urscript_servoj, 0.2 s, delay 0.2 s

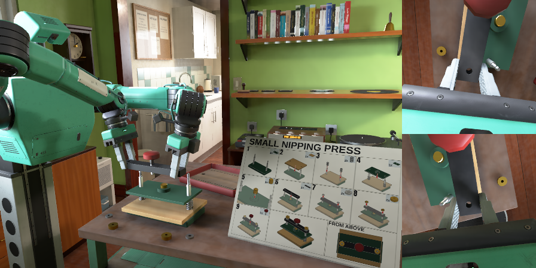R joints 117 15 -111 122 89 -68 -74, 449 4 180, 26 1 -97, 0 -100 -1, 34. L joints 89 10 -86 67 -80 102 -121, 640 5 179, -26 1 -97, -1 100 1, 34. Torso joints 684. Base. Camera 1148 -758 483, -48 85 -21, 88 48 -3
servoj([2.0370, 0.2575, -1.9450, 2.1354, 1.5601, -1.1914, -1.3002]) # right
rq_move(176) # right
servoj([1.5612, 0.1800, -1.4967, 1.1726, -1.3965, 1.7764, -2.1151]) # left
rq_move(176) # left
set_torso([0.684])
set_base([0.000, 0.000, 0.0000])

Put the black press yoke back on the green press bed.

servoj([2.0174, 0.1654, -1.9202, 2.0686, 1.5713, -1.2080, -1.2931]) # right
rq_move(197) # right
servoj([1.5550, 0.2645, -1.4937, 1.2425, -1.3956, 1.7778, -2.1105]) # left
rq_move(198) # left
set_base([0.000, 0.000, 0.0004])
